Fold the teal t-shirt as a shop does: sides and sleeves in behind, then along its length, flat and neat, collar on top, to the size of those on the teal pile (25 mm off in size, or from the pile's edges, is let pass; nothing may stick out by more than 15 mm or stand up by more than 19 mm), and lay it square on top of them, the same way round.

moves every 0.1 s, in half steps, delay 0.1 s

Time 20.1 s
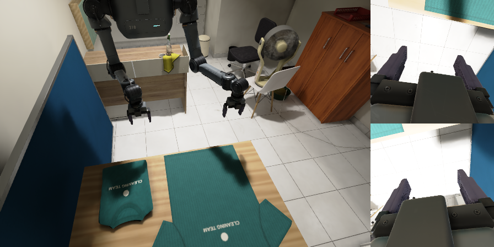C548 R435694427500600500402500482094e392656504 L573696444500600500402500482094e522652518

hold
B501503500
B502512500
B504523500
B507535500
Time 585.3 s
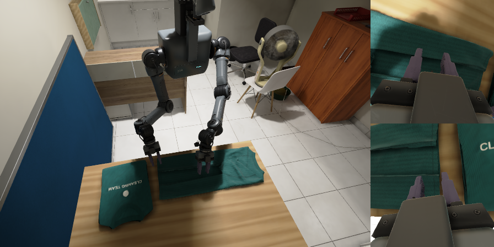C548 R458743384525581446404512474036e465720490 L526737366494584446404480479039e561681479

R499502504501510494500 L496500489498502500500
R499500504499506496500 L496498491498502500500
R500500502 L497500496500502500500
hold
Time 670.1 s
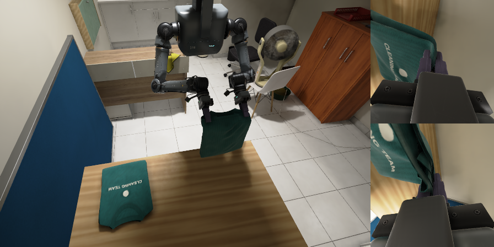C548 R530673407516553417510415448009e457683501 L583673417515553416510415448010e616683530

hold
hold
hold
hold
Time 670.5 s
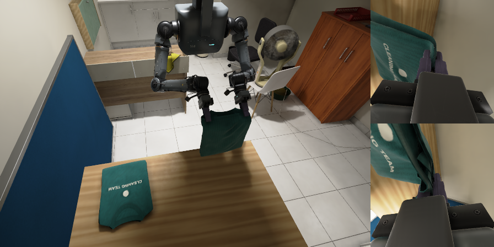C548 R530672407516553417510415448009e457682501 L583672417515553417510415448010e616683531

L500498500
hold
hold
hold
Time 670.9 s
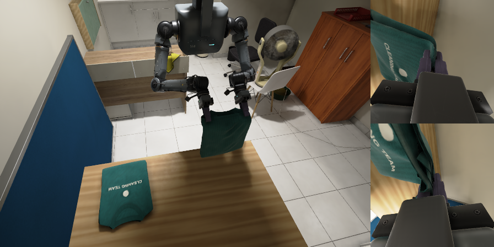C548 R530672407516553417510415448009e457682501 L583672417515553417510415448010e616682531

hold
hold
hold
B500499500
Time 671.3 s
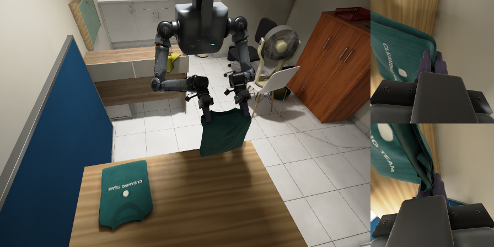C548 R530672407516553417510415448009e457682501 L583672417515553417510415448010e616682531

B500494500
B500486500
B500476500
B500468500
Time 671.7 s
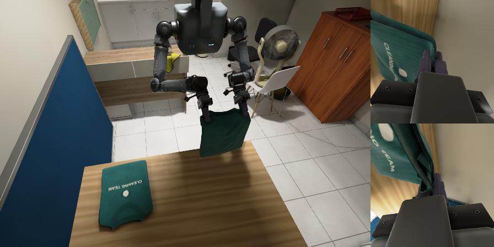C548 R528672407516553417510415448009e454682500 L581672416515553417510415448010e613682530

B500461500
B500454500
B500448501
B500443501
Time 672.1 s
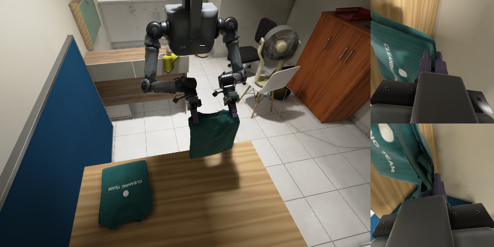C548 R511672403516553417510415448009e438682497 L564672413515553417510415448010e596683527

B500438500
B500435500
B500433500
B500432500
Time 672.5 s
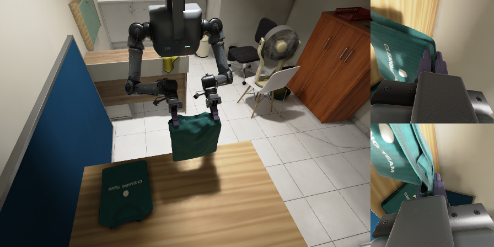C548 R484672398516553417510415448009e411682492 L537672408515553417510415448010e570682522

B500431501
B500432501
B500435500
B500438500
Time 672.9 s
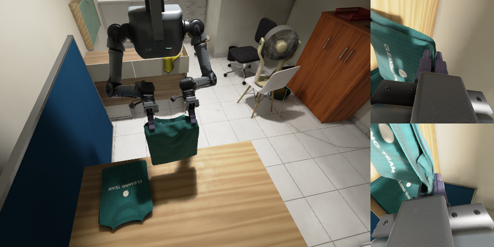C548 R454672393516553417510415448009e381682487 L507672403515553417510415448010e540682517

B500442500
B500447500
B500453500
B500460501
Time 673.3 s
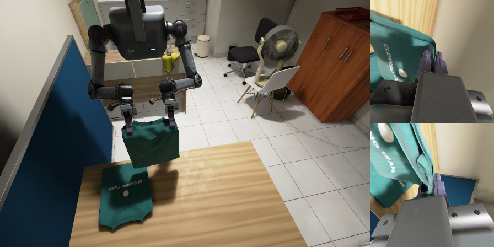C548 R428672388516553417510415448009e355682482 L481672398515553417510415448010e514682512

B500467501
B500475500
B500483500
B500492500
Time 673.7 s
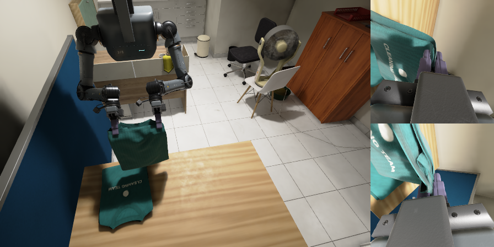C548 R414672385516553417510415448009e341682479 L466672395516553417510415448010e499682509

hold
hold
hold
hold
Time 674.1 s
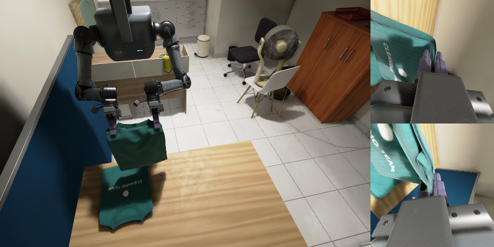C548 R412672385516553417510415448009e339682479 L465672395516553417510415448010e497682509

hold
hold
hold
hold
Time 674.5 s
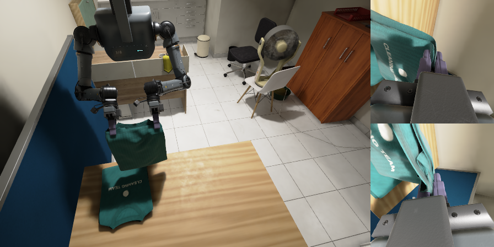C548 R412672385516553417510415448009e339682479 L465672395516553417510415448010e497682509

hold
hold
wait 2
R498500498 L498500500
R494500499 L494500501
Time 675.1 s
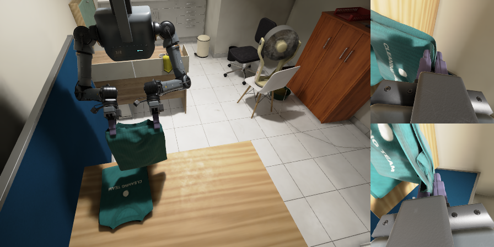C548 R412672385516553417510415448009e338682479 L464672395516553417510415448010e497682509

R492500500 L492500500
R490500500 L490500500
R486500501 L488498500
R484500499 L484500501
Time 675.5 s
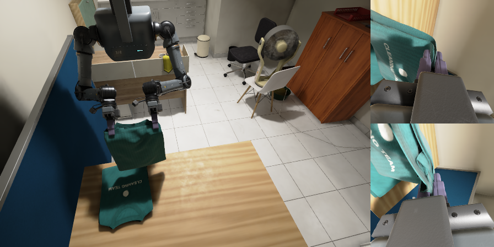C548 R410672385516553417510415448009e338682480 L462672395516553417510415448010e497682508

R481500498500498500500 L480500500502498500500
R477500499 L476500501
R473500499 L474500501
R472500502502500500500 L470502502
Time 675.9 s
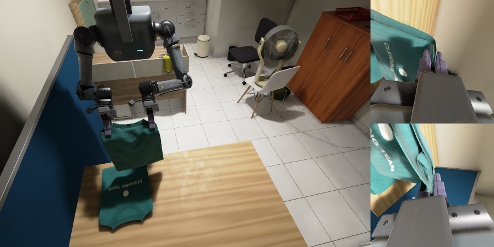C548 R405672384517553417511415448009e338685484 L458672395517553417510415448010e499679504

R467502501 L468502502500498500500
R467502499 L468502502
R467500499500498500500 L467500501502498500500
R467500499 L465502501
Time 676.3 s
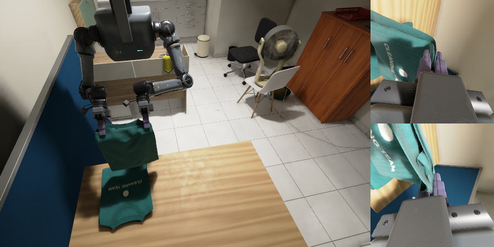C548 R398673385517554418511416447009e339688489 L451673396517553417511416448010e499674499

R467502501 L468502502
R467502501500498502500 L466502503502498502500
R467502499 L466502503
R467504499502500500500 L465502501
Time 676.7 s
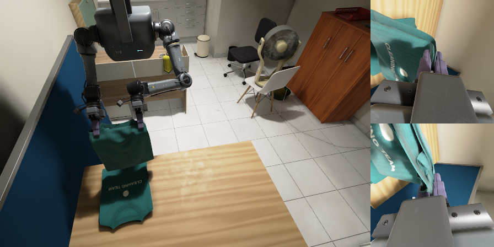C548 R391673385518554418512416447009e343692496 L443673396518555418512416447010e497670493

R465504499 L464504503
R463504499e542510526 L462506504
R463506499500498500500e546508523 L464506501502498500500
R467508501e534504518 L468508502
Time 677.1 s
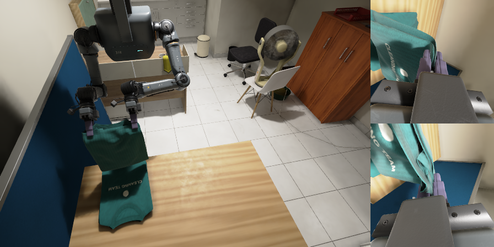C548 R383674385519555419512416446009e351694501 L435675397519555419512416446010e494666488

R469508500500500502500e527500513 L472508502
R480508502502500502500e524500509 L478508502
R488510502e511500506 L488510502
R492512500e501502506 L494512501
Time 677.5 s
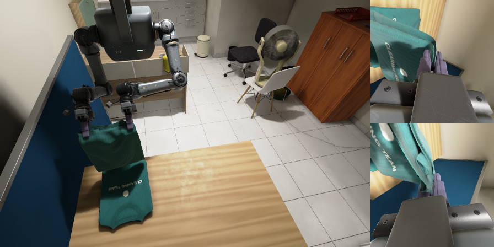C548 R377676385519556419513417446009e358695505 L430676398519555419512417446010e490664485

R498514500e499502506 L496514501502500502500
R500516502e496502509 L500514500
R500516502e493502507 L500514502500500500500
R500514500e495502507 L500516502
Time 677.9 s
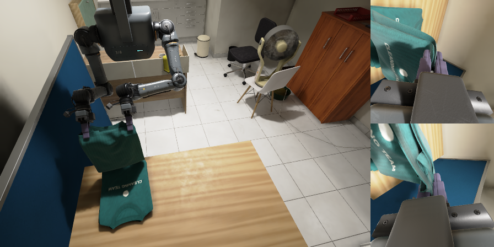C548 R377680385519556419513417445009e358695506 L429679398519556420513417445010e489666486

R500512500e497502505 L500516500
R500510500e495502505 L500512500
R500510500e495500503 L500508500
R500508500e498500502 L500506500
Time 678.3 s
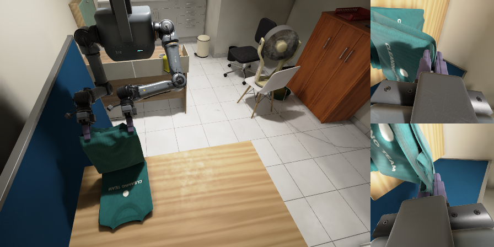C548 R377682385519556419513417446009e357696508 L429683398519556419513417445010e489667487

R500506500e498500502 L500506500
R500504500e498500500 L500504500
hold
hold
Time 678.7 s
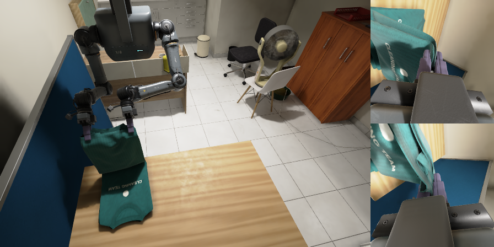C548 R377684385519556419513417445009e357696509 L429684398519556419513417445010e489667488

L500500500
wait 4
R500500502
R499500504
R498500509500502500500 L502500500500502500500
R498500511500504500500 L502500502500504500500
R499500515500506500500 L502500502500506500500
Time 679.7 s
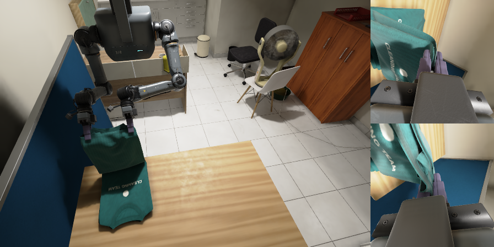C548 R377684386518556419513417446009e356696510 L429684398518556419513417445010e489668488

R499502516500506500500 L502500500500506500500
R499500515500508500500 L502502500500508500500
R500500510500508500500 L500500500498508500500
R499504506500506500500 L500504502500506500500
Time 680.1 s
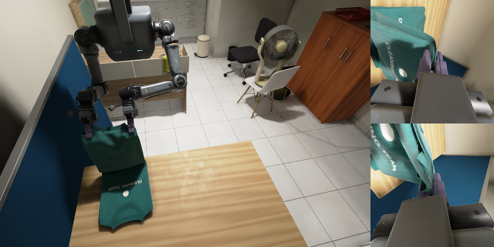C548 R376684390514556418510417445009e347697511 L429684398514556419510417445010e489672492

R499506504500504500500 L502506500500504500500
R500510502 L502510500
R500514502500502500500 L500512500
R500514500 L500512500
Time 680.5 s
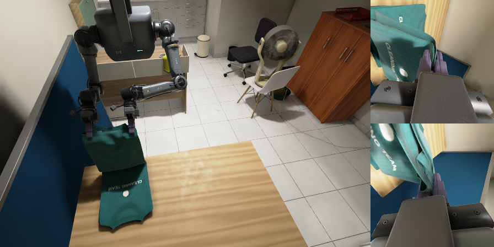C548 R376685391512556418508417445009e341696511 L430685398511556418508417445010e489675495

R500510500 L500512500500502500500
R500508500 L500510498
R500506500 L500506498
R501504496502500500500 L501502496
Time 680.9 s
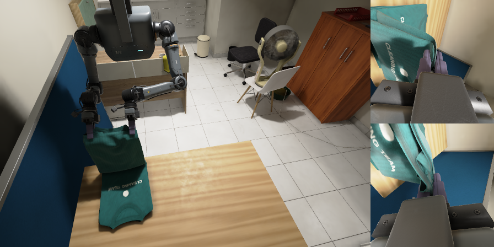C548 R376688391511556418508417445009e340696512 L430688398511556418508417445010e489676497

R502502491 L503502493502498500500
R503500483504498501500 L503502487506498501500
R503502477506498501500 L504502481506498501500
R506504470508496500500 L505506474508496500500
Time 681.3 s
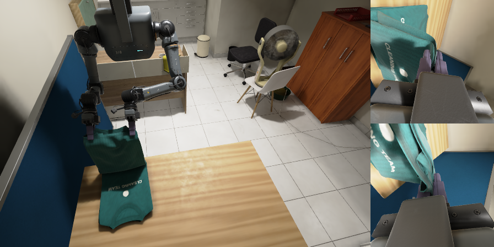C548 R377689389511557419508418443009e342696510 L430688396511558419508418443010e487677497

R508506468509496502500 L507506472511496502500
R507508464511496502500 L508508470511496502500e472500493
R507510464511496502500 L506512470509496502500
R509512465509496502500 L508512470509496502500
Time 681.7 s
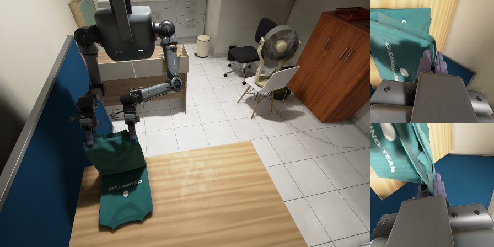C548 R378690382513563424511422438009e350695503 L431690390513564424510423437010e481677496

R507512466507498503500 L507514472509498502500
R507514466508498500500 L507514472509498502500
R507514466508498500500 L507516472508496500500
R507516466507498503500 L507516472506496501500
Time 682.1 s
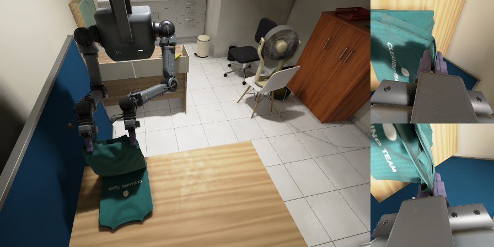C548 R380693374514568428513427433009e354691495 L433694384514569429513427432010e474677494

R505518466507496503500 L505518474504498501500
R506520468506496501500 L505518474504498501500
R508520470506498501500 L507518474506498501500
R506520470504500501500 L507520474504498501500
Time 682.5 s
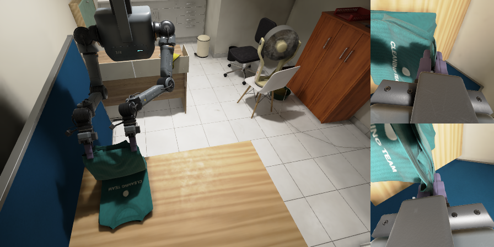C548 R381697367515572432516431430009e357688487 L434698378515572432515431430010e468674492

R507520472504498501500 L505520476504498501500
R506520478504498501500 L505518483504498501500
R504516481 L505514485
R502512487502500502500 L504510489502500502500
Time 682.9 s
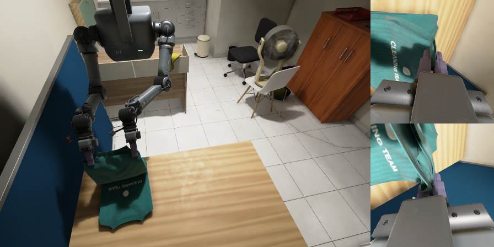C548 R383702360515575435517433427009e358684482 L435702373516575435517433427010e464671489

R501508494 L501506494
hold
R500500498 L500500500
hold
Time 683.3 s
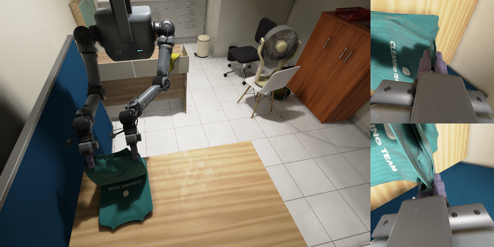C548 R383704358515575436518434427009e357683480 L435704371515575436517434427010e462670488

hold
L500500500
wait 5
R502500498502500500500 L502500498
R503500493 L503502493
R503500487 L503502487502500500500
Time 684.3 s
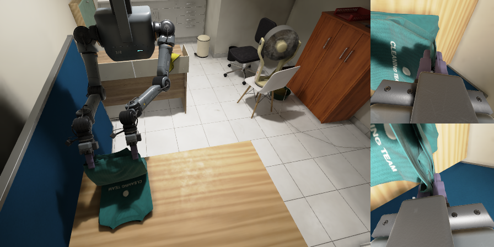C548 R383704358515576436518435426009e358683480 L436704371515575436517434427010e462670488

R503502485502500500500 L505502483
R503504483502500502500 L504500479502500502500
R504502481502500502500 L504502481
R504502481 L506502480502500502500
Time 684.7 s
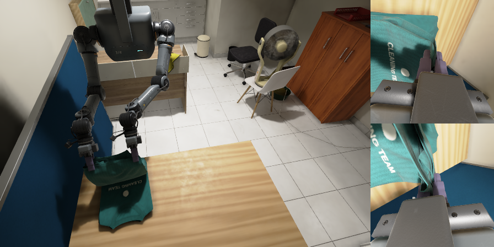C548 R384704355515576437518436426009e358680476 L436704367515576437517435426010e460667486

R506502480502502500500 L506504480504500501500
R504504481502502502500 L504502479
R504502481502500502500 L506502480502502500500
R505502483 L504502481502502500500
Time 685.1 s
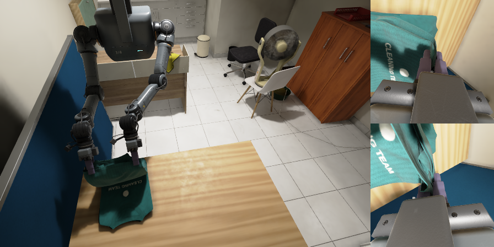C548 R385705351514578438517437424009e359677472 L438705363514578439518437424010e458662482

R505502483502500500500 L505502483502500502500
R503502487 L503502487
R502500491 L502500491
hold
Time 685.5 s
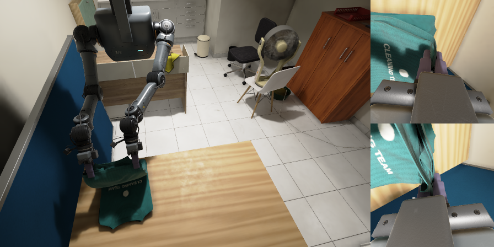C548 R386705347514578440518438424009e360673468 L439706359513579440518438423010e456656479

hold
L500500500
hold
hold
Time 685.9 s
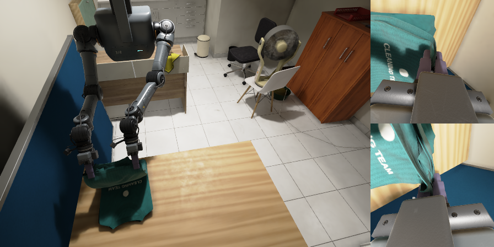C548 R386706347514578440518438424009e360673468 L439706359513579440518438423010e456655478

hold
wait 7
R500506498e508504498 L500506500e504504497
R500520498e508518498 L500522500e504518497
R502534500e502532500 L502536500e502532498
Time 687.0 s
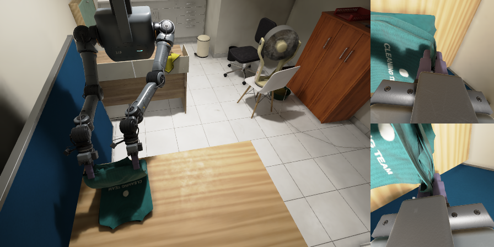C548 R386707346514578440518438424009e360673468 L438707358514579440518438423010e456655478

R500540502e500538498 L500538500e500538500
R498532500e500534498 L498530500e500536500
R500514500e500520498 L498514500e500520500
R500502500e502504498 Le500506500
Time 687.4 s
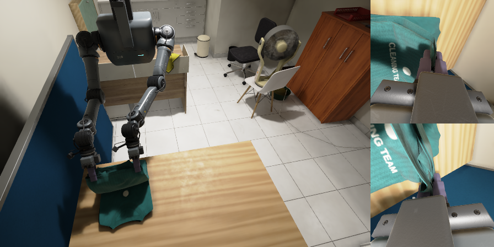C548 R386715347514578440518438424009e360681468 L438715359513579440518438423010e456663478

Re502498498
R500502500502500500500
L500502500502500500500
hold
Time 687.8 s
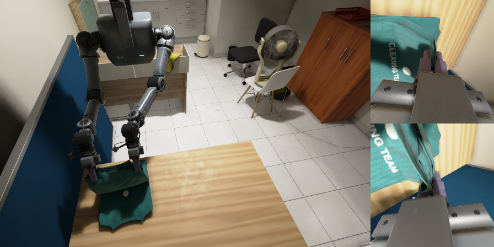C548 R386715347514579440518439423009e361681468 L439714359514579440518438423010e457664478

hold
L500500502
R503500504 L503500505 B501499500
R506498507 L506502507 B503498500
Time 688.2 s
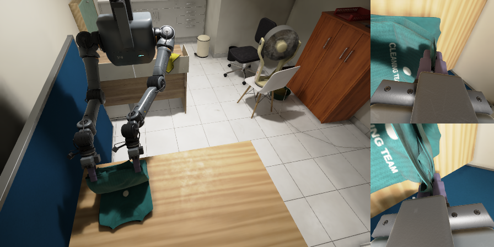C548 R386715347514579440518439423009e361681468 L439714359514579440518439423010e456663478

R506500509 L506500509 B505498499
R506500511 L506498511 B506497499
R509500514 L509500514 B507495499
R510500518 L510500518 B508494499
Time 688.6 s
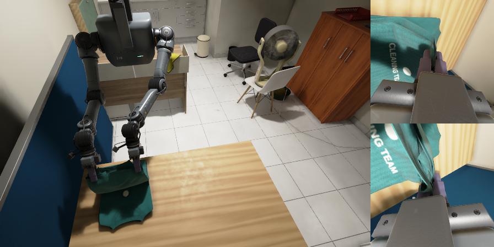C548 R387714347514579440517438423009e360683467 L439714359514579440517439423010e458667478

R510500520 L510500520 B509494499
R513500522 L515500523 B510493499
R515500525 L515500525 B511493499
R514500528 L514502528500498500500 B512492498
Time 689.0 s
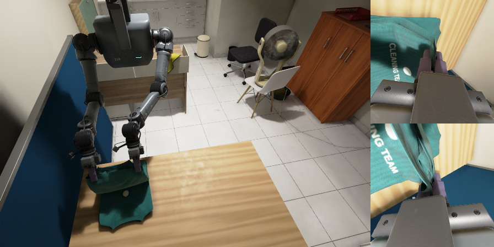C548 R387714347514579440517438423009e358686467 L439714359513579440517439423010e459674477

R516500527500498500500 L514500528 B513492498
R516500527 L516500529 B513492499
R518500527 L516500529 B513491499
R516502529 L518502529 B513491498
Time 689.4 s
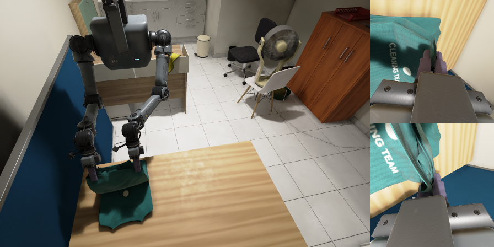C548 R387714347514579440517438423009e355689465 L439714359513579440517439423010e461681476

R514500528 L514500530 B513491498
R516500527 L516498529500498500500 B513492498
R518500527 L516500529 B513492499
R515500525500498500500 L515502525 B512492499
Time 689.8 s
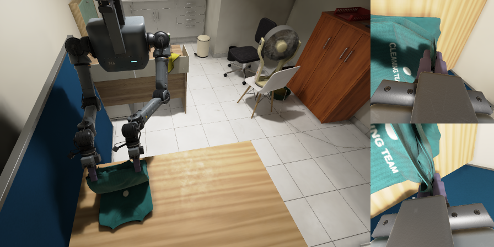C548 R387714347514579440517438423009e351692463 L439714359513579440518438423010e462686475

R513500524 L513500524 B511493499
R513502524 L511500524 B510493498
R513500522 L513500522 B509494498
R509500516 L510500518 B508495499
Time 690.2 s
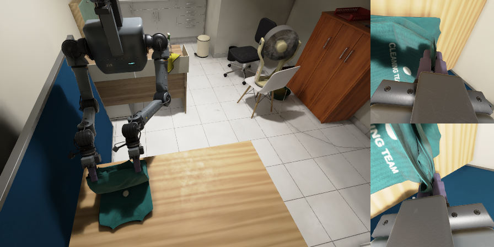C548 R387714347514579440517438423009e348695462 L439714359513579440517438423010e463690474

R509500514 L509500514 B507495500
R509500513 L509500513 B506496500
R504500509 L504500509500498500500 B505497499
R503500505 L504502507
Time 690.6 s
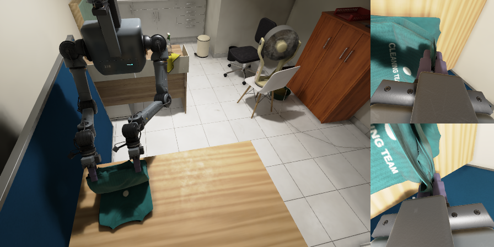C548 R387714347514579440517438423009e345696460 L439714359513579440517438423010e464692473

hold
hold
hold
hold
